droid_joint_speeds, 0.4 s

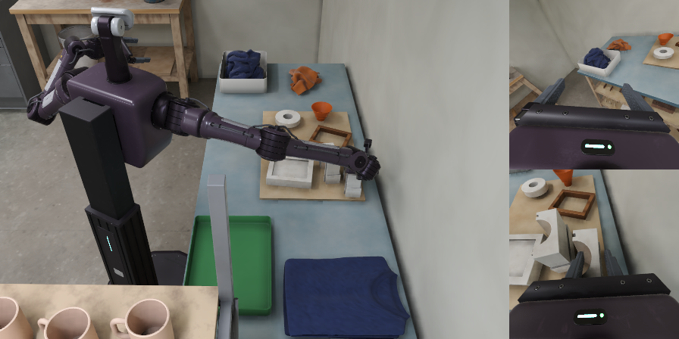R joints 59 84 -89 44 -20 59 -120, 471 -700 109, 71 34 -62, 43 -90 0, 38. L joints -13 50 47 140 -67 -13 -114, 478 300 349, 89 -30 -34, -42 -83 -36, 110. Torso joints 766. Base. Camera -872 -1027 1232, 66 38 -65, 49 -87 -1

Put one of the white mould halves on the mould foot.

[0.00, -0.01, 0.00, -0.01, 0.00, 0.01, 0.00, 1.00, 0.00, 0.00, 0.00, 0.00, 0.00, 0.00, 0.00, 0.00, 0.000, 0.000, 0.000, 0.000]
